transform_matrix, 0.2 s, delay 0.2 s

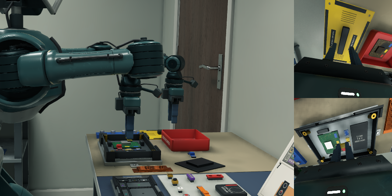R 363 1 65, 0 0 -100, 1 -100 0, 15. L 566 260 62, -1 0 -100, 1 -100 0, 41. Base. Camera 160 -1318 371, 19 97 -14, 98 -19 3
right matrix: 1.000 0.005 -0.002 0.363 0.005 -1.000 -0.004 0.001 -0.002 0.004 -1.000 0.065; gripper: 0.015
left matrix: 1.000 0.010 -0.010 0.566 0.010 -1.000 0.001 0.260 -0.010 -0.001 -1.000 0.062; gripper: 0.041
base: 0.000 0.000 0.000

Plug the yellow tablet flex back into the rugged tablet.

right matrix: 1.000 0.006 -0.004 0.361 0.006 -1.000 -0.004 0.002 -0.004 0.004 -1.000 0.059; gripper: 0.007
